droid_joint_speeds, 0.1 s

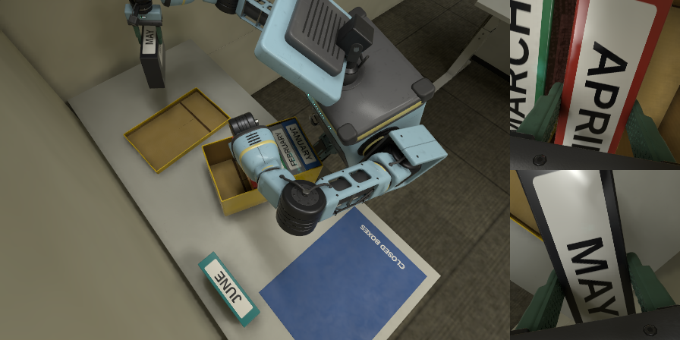R joints 138 57 -94 61 91 -104 -72, 563 -533 317, 9 -3 -100, 96 -26 10, 59. L joints 131 11 -104 106 -72 75 -1, 380 -16 151, -11 0 -99, 99 -2 -11, 59. Torso joints 416. Base. Camera 566 438 1022, -19 -42 -89, -92 39 1

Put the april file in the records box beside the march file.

[0.00, -0.01, 0.00, -0.01, 0.00, 0.00, -0.01, 0.59, -0.04, -0.01, -0.05, 0.02, -0.06, -0.05, 0.03, 0.59, 0.000, 0.000, 0.000, 0.00]
